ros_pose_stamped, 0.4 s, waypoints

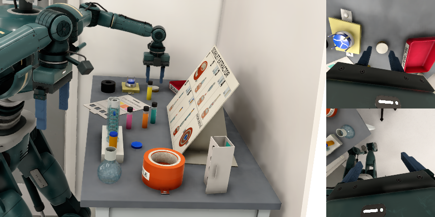R 249 -302 1108, -1 -1 -100, 0 -100 1, 110. L 310 622 901, 1 0 -100, 95 31 1, 49. Base. Camera 639 -1169 1539, -14 91 -39, 98 19 10
right_pose: {position: {x: 0.2495, y: -0.3018, z: 1.1076}, orientation: {x: 1.000, y: 0.000, z: -0.003, w: 0.003}}
right_gripper: {position: 0.1100}
left_pose: {position: {x: 0.3104, y: 0.6223, z: 0.9009}, orientation: {x: 0.589, y: 0.808, z: 0.001, w: 0.003}}
left_gripper: {position: 0.0488}
base: {forward: 0.0000, left: 0.0000, turn_left: 0.000}

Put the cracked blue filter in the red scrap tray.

right_pose: {position: {x: 0.2493, y: -0.3018, z: 1.1076}, orientation: {x: 1.000, y: 0.000, z: -0.003, w: 0.003}}
left_pose: {position: {x: 0.2452, y: 0.6047, z: 0.9275}, orientation: {x: 0.589, y: 0.808, z: 0.000, w: 0.002}}
base: {forward: -0.0002, left: 0.0001, turn_left: 0.000}
